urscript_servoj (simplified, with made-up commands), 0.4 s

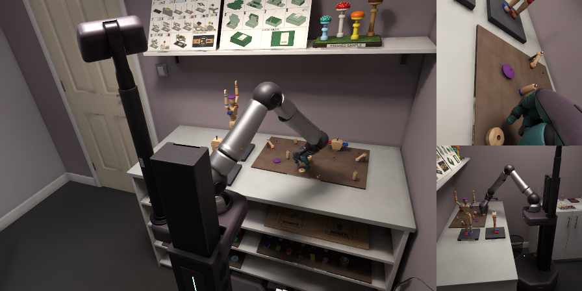R joints 36 46 -5 89 -123 -51 44, 535 -244 45, 16 -12 -98, 61 80 0, 27, tips 15 18 124, 15 75 125, 7 44 74, -10 41 67, -21 39 60. Torso joints 645. Base. Camera -644 -398 859, 77 39 -50, 39 -91 -10
servoj([0.6366, 0.8110, -0.0799, 1.5575, -2.1450, -0.8923, 0.7636])
rq_move(183)
set_thumb([0.015, 0.018, 0.124])
set_index([0.015, 0.075, 0.125])
set_middle([0.007, 0.044, 0.074])
set_ring([-0.010, 0.041, 0.067])
set_little([-0.021, 0.039, 0.060])
set_torso([0.645])
set_base([0.000, 0.000, 0.0000])

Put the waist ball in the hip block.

servoj([0.6492, 0.8410, -0.0613, 1.5619, -2.1277, -0.8635, 0.7158])
rq_move(182)
set_thumb([0.015, 0.017, 0.124])
set_index([0.015, 0.076, 0.125])
set_little([-0.022, 0.040, 0.059])
